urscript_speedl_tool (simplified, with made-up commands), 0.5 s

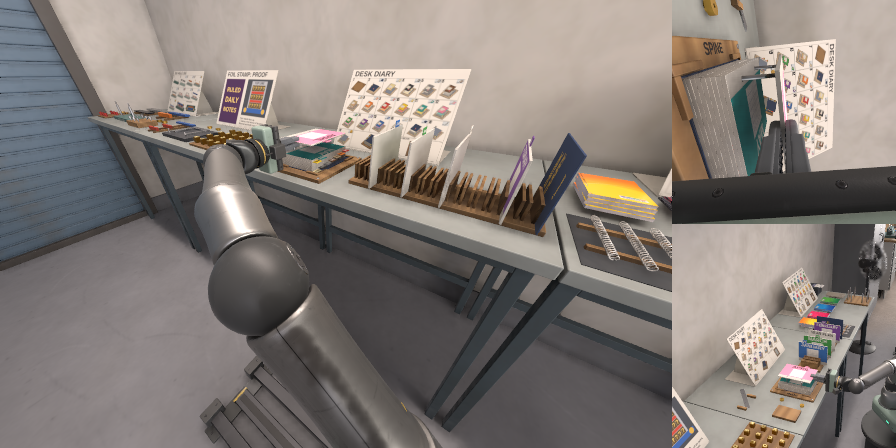R -120 164 666, 57 0 82, 0 -100 0, 3. Base. Head -9 34. Camera 256, 0 56 83, 100 0 0

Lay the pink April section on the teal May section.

speedl(in_tool([0.000, -0.015, 0.000, 0.00, 0.00, 0.00]), a=5)
rq_move(255)
set_base([0.000, 0.000, 0.000])
set_head([0.00, 0.00])
